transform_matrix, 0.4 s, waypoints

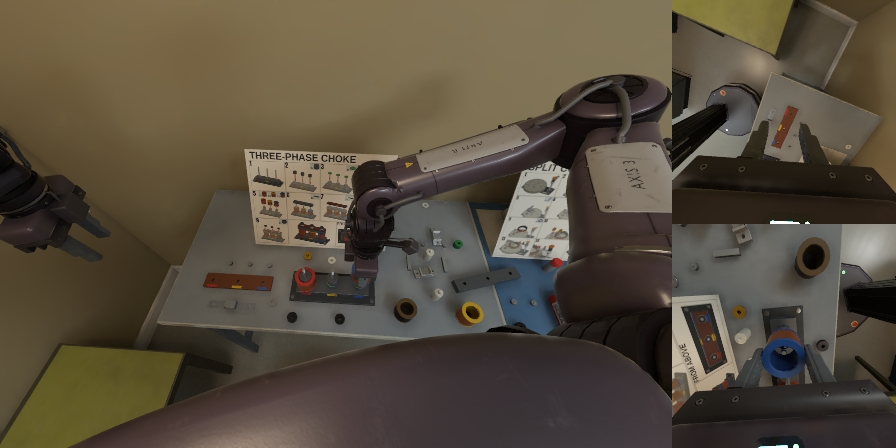R 361 -141 135, 0 -1 -100, -96 29 0, 53. L 456 356 314, 0 0 -100, 100 -1 0, 41. Base. Camera 126 -16 711, 55 -14 -82, -24 -97 0
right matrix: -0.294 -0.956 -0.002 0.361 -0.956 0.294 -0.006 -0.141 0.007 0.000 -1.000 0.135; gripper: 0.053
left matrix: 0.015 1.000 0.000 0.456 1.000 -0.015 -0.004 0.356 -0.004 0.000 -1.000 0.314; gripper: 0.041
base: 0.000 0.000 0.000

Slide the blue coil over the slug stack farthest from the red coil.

right matrix: -0.295 -0.956 0.000 0.361 -0.956 0.295 -0.005 -0.141 0.005 -0.002 -1.000 0.116; gripper: 0.043
left matrix: 0.015 1.000 -0.003 0.456 1.000 -0.015 0.001 0.356 0.001 -0.003 -1.000 0.313
